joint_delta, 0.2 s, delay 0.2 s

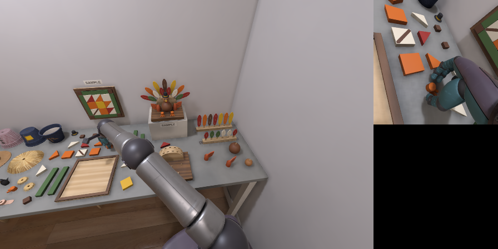R joints -32 69 -11 36 16 38 -10, 732 398 26, 0 0 -100, 85 53 0, 33, tips 15 23 124, 24 71 125, 6 71 125, -10 40 66, -21 39 60. Torso joints 545. Base. Head -20 40. Camera 23 127 681, 72 -26 -64, -34 -94 0

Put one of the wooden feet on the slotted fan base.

R502508505500501493493498t500502500i500498500m500498500r500500500l500500499 B500500500 E501500
